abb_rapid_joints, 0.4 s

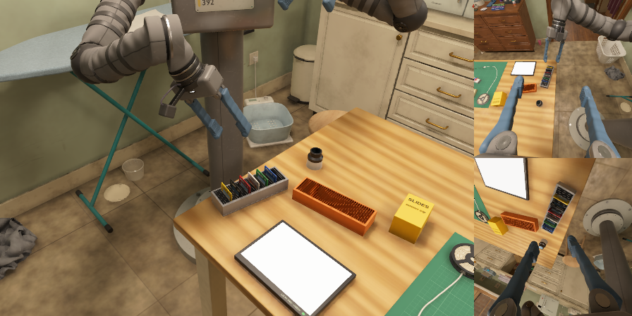R joints 60 24 -44 87 -142 121 43, 579 -58 187, -3 48 -88, -57 -73 -38, 64. L joints 55 50 -11 144 -127 113 -25, 398 150 396, 49 -60 -63, -85 -49 -20, 124. Camera 1285 -156 669, -77 12 -62, 16 99 -1
T_ROB_R: MoveAbsJ [60.4,23.6,-43.9,86.8,-142.2,120.8,43.2], vmax, fine, tool0;
T_ROB_R: g_MoveTo 64.4;
T_ROB_L: MoveAbsJ [54.5,50.2,-11.2,143.8,-126.8,113.3,-25.1], vmax, fine, tool0;
T_ROB_L: g_MoveTo 124.0;

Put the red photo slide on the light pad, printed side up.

T_ROB_R: MoveAbsJ [62.2,16.3,-48.5,67.7,-142.3,119.3,62.4], vmax, fine, tool0;
T_ROB_L: MoveAbsJ [54.4,50.2,-11.1,143.8,-126.7,113.2,-25.1], vmax, fine, tool0;
